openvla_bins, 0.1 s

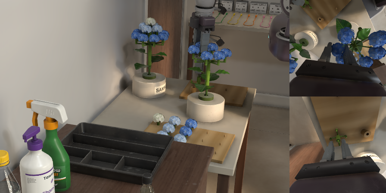R 235 -117 2041, -1 93 37, -30 34 -89, 26. L 207 -184 1754, -5 91 41, 37 40 -84, 38. Base. Camera 1446, 2 -93 -37

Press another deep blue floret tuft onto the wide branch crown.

128 128 128 128 128 128 70 127 130 129 128 128 128 77 128 128 128
